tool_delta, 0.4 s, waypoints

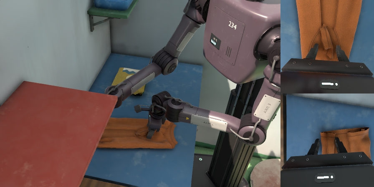R -213 949 838, -29 96 2, -1 -2 100, 48. L 62 954 896, -20 97 12, 3 -12 99, 56. Base. Camera 987, 1 64 77, 100 -2 0

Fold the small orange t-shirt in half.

R495576500493500498500 L502586506500500500500 B500500500
